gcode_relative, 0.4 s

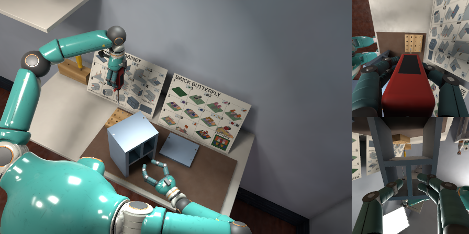R 321 -162 164, 46 89 -1, -89 46 0, 30, tips 0 -24 145, 12 22 146, -12 23 146. L 534 109 362, -4 0 -100, 100 -5 -4, 35, tips 0 25 145, 12 -27 146, -12 -27 146. Base. Camera -190 -337 1284, 58 12 -80, 38 -91 13

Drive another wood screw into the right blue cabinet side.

T1 G91 G1 X0.0 Y0.0 Z0.0 A0.0 B0.0 C0.0 S30.0
T2 G91 G1 X-25.6 Y-15.1 Z96.6 A0.0 B0.0 C0.0 S20.0
